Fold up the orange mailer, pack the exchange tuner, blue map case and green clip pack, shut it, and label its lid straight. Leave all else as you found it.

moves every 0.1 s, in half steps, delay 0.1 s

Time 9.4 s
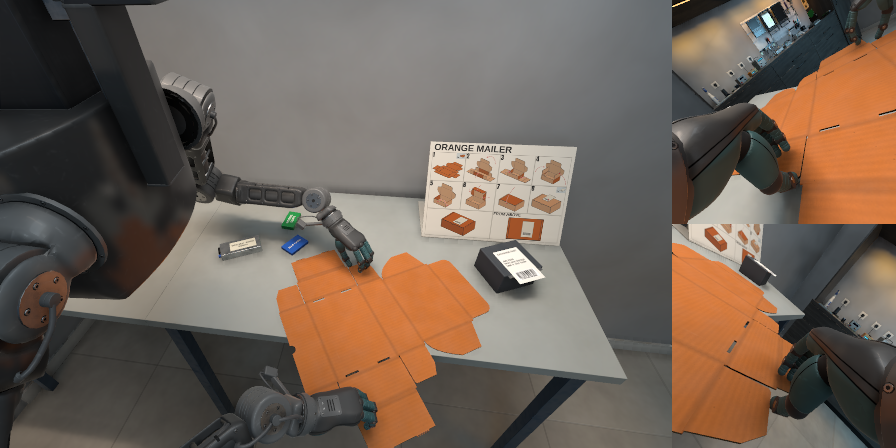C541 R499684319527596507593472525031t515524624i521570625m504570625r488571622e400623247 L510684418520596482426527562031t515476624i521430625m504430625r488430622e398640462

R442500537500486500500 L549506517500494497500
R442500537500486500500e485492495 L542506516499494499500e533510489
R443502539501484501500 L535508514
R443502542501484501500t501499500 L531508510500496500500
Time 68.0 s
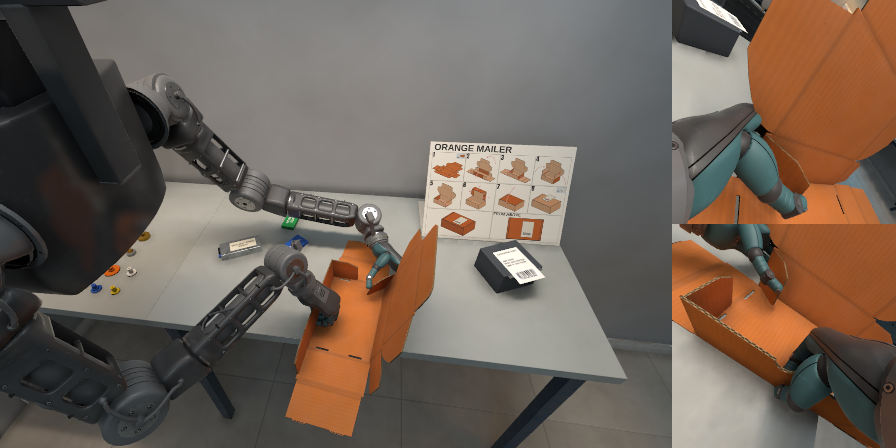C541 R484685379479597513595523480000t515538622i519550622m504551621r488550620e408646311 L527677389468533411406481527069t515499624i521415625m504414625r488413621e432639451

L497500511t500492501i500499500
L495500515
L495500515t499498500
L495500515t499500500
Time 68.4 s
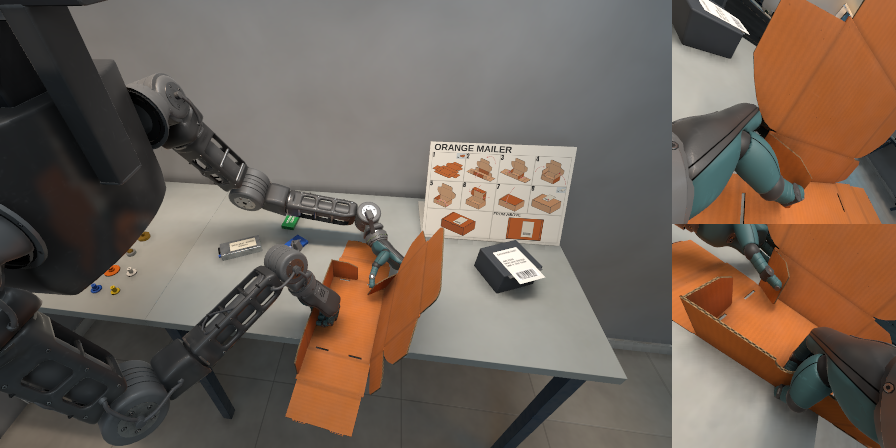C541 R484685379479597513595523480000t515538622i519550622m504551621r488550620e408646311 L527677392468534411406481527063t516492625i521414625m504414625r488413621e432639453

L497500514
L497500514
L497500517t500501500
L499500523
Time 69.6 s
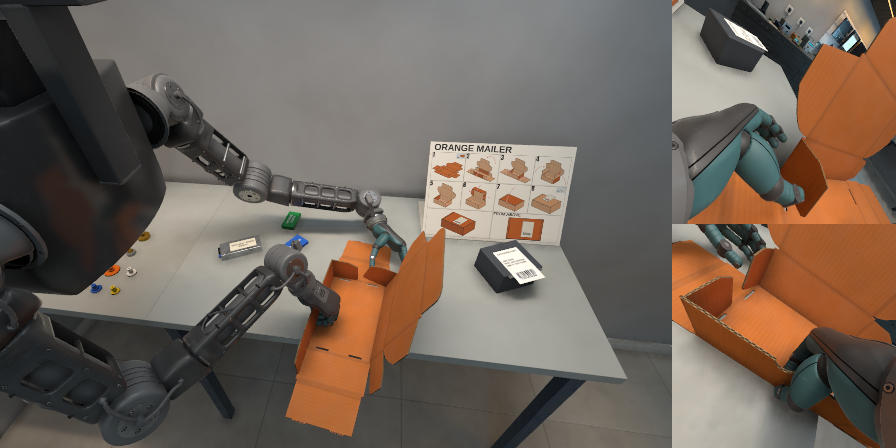C541 R484685379479597513595523480000t515538622i519550622m504551621r488550620e408646311 L528676411470534411405486527066t515494625i521412625m504412625r488412621e433637459

L471496587491500473500
L478498561495500480500
L491500522
hold
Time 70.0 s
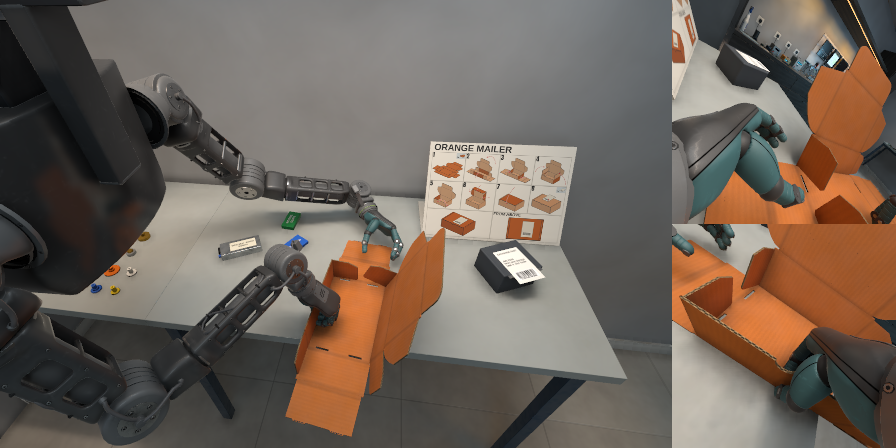C541 R484685379479597513595523480000t515538622i519550622m504551621r488550620e408646310 L525676424474535410404500528067t515494625i521412625m504412625r488412621e429637463

hold
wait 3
L496502498
hold
hold
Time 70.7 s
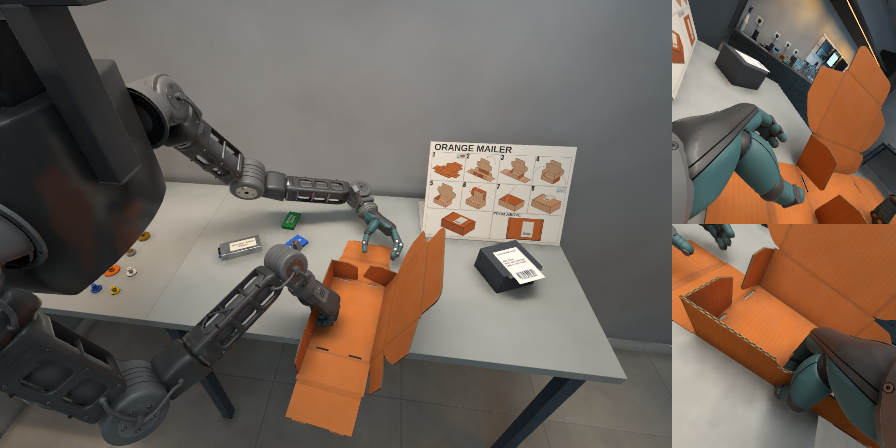C541 R484685379479597513595523480000t515538622i519550622m504551621r488550620e408646311 L525676423474534410404500528067t515494625i521412625m504412625r488412621e429637463

hold
L462500518500502497500
L426498538500504494500
L407498550e413508542
L410496547500502494500e416502539
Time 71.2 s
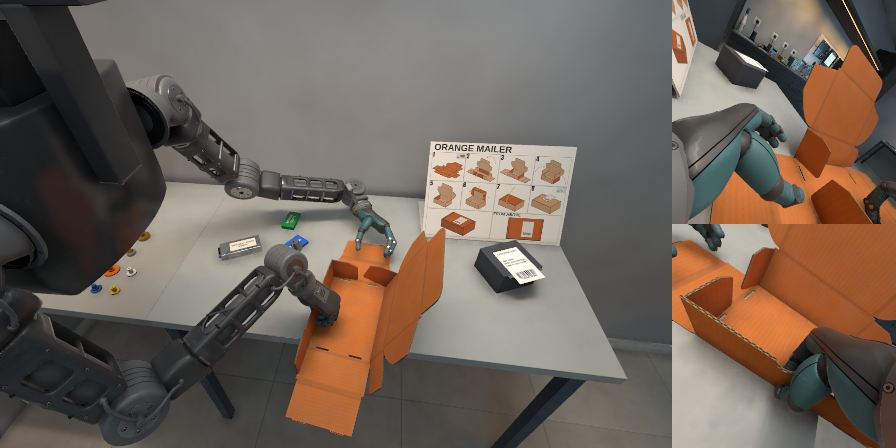C541 R484685379479597513595523480000t515538622i519550622m504551621r488550620e408646311 L515675429473535410404502529067t515494625i521412625m504412625r488412621e417639468

L410496547500504494500
L410498547500504494500
L413500548500504494500
L416506551500506492500
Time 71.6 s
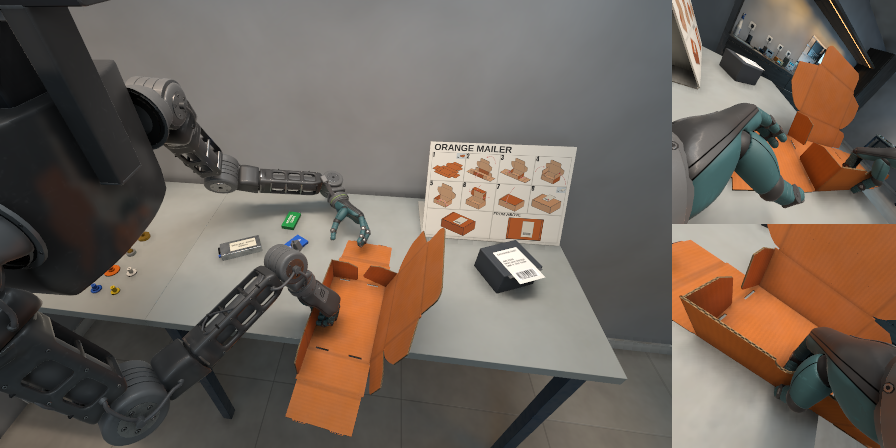C541 R484685379479597513595523480000t515538622i519550622m504551621r488550620e408646311 L497675439473537411405506531067t515494625i521412625m504412625r488412621e401637474

R492512494 L430520557502510485500
R495500494497500506500 L445530556504514480500
R500484494501500516500 L469524537502510485500
R509466495505502528500t505532483i501484492m500494498e541486511
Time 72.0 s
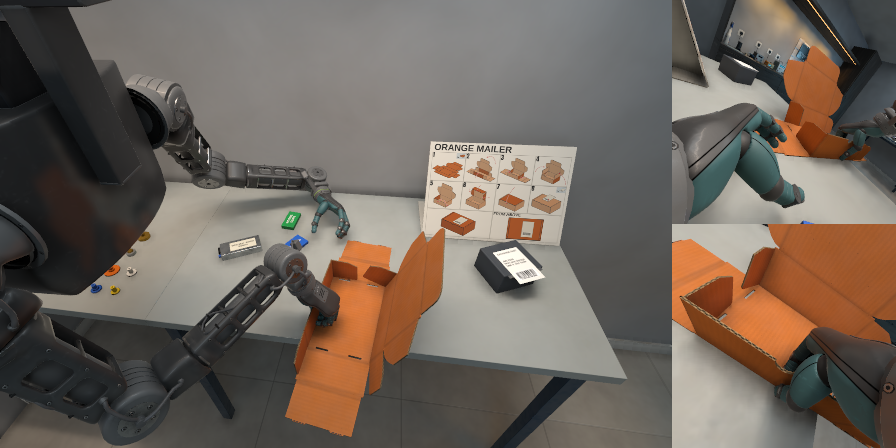C541 R483684379477596513595526480000t515539622i518552623m504553622r488551620e409646311 L484679451472542414409516538067t515494625i521412625m504412625r488412621e397636476

R516454496509502536500e562478505
R520454495510500537500e568472503
R521456494510500537500e568468503
R520460495509500536500e564468504
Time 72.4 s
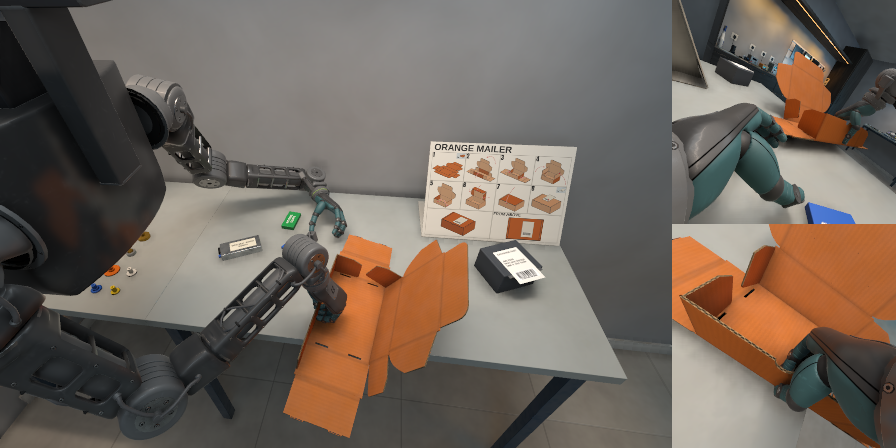C541 R485675378454587519585549482000t516539622i521552623m504552623r488551620e423641312 L483679451472542414409517538067t515494625i521412625m504412625r488412621e397636476

R513474496505500523500e540480502
R504492499
hold
hold
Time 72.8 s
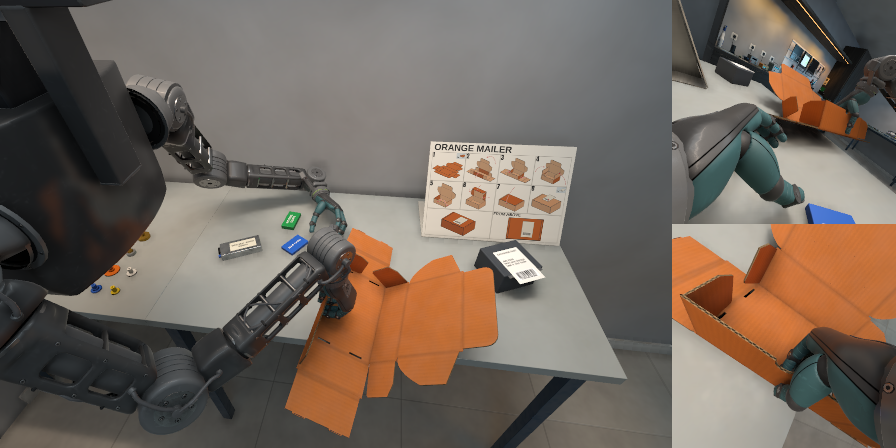C541 R487670377444580522578560484000t516539622i522552623m504552623r488551620e428638312 L483679451471542414409517538067t515494625i521412625m504412625r488412621e397636476

hold
hold
R500502500
R500502500501500501500i498483491m501494496r500497499 L501502501
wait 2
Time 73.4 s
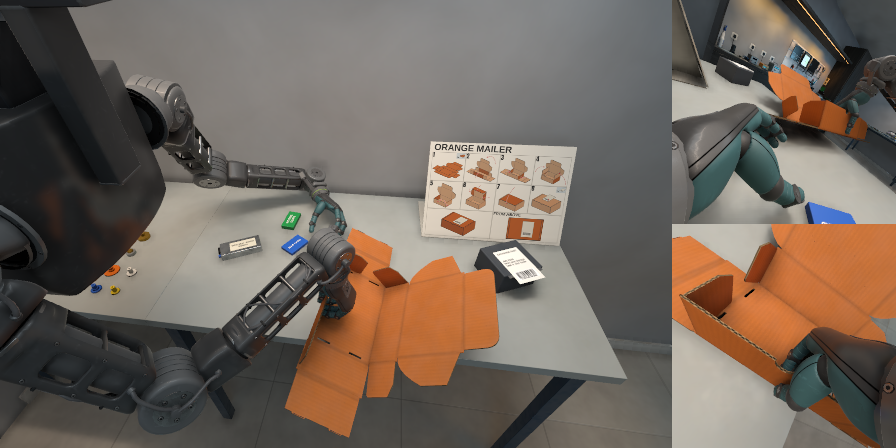C541 R487670377444580522578560484000t516539622i521552623m505552622r488551620e428638312 L483680452471542414409517538067t515494625i521412625m504412625r488412621e397636476

L500500500
hold
L519504494
Rt503531483r501496498 L552510485
L577512475
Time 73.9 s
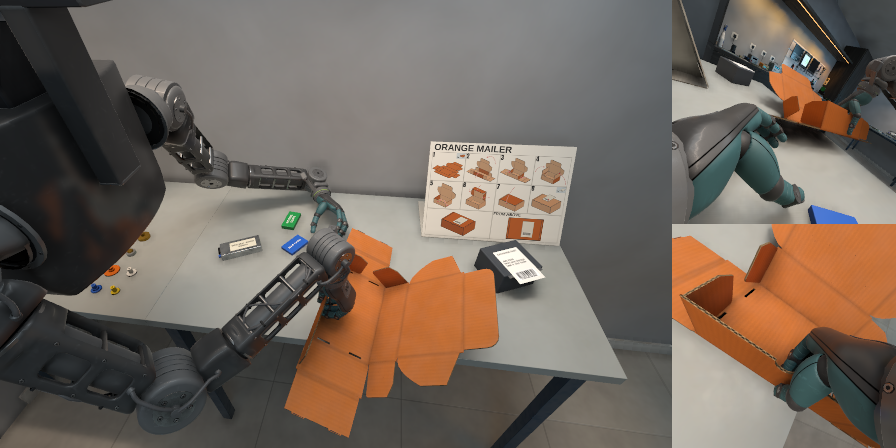C541 R487671377444580522578560484000t516539622i521552623m505552622r488551620e428638312 L488681450471542414409517538067t515494625i521412625m504412625r488412621e402637476

L586506472
R496510501497500494500 L566502480
R487526504494500479500e488506470 L533500491
R479540503491500470500e482510457
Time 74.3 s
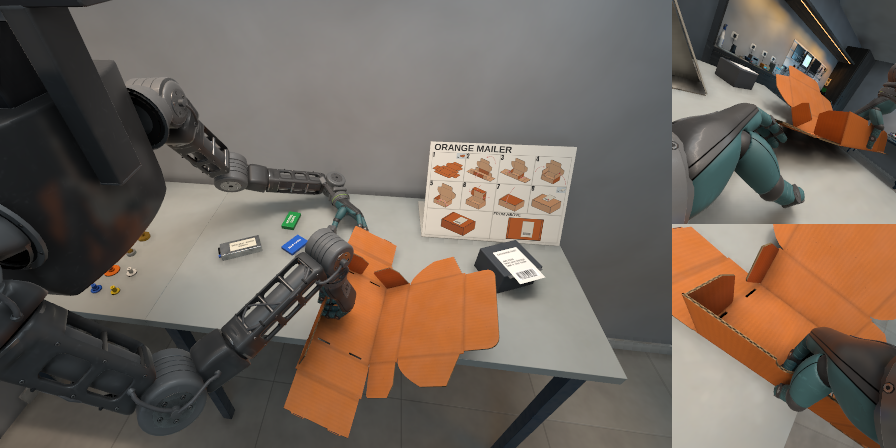C541 R487672378447582521581557483000t516539622i521552623m505552622r488550620e427638312 L501681446471542414409517538067t515494625i521412625m504412625r488412621e414637473

R477546502491500467500e473512462
R481546504491500467500e470514473
R486546505491500467500
R489542502493500474500
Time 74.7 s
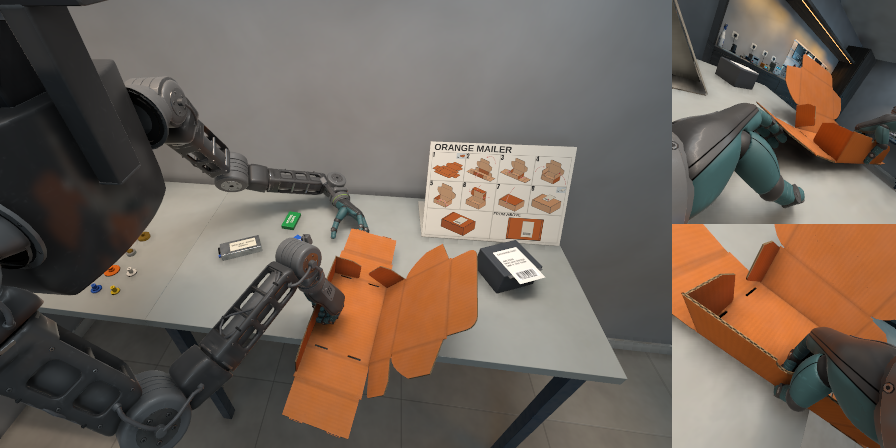C541 R484682379472595514593531480000t516539622i521552623m505552622r488550620e420641303 L501681446471542414409517538067t515494625i521412625m504412625r488412621e415637472

R493538501495500486500 Li500500501
R497528500
Rt504533482i499486493m500496499r500499500
hold
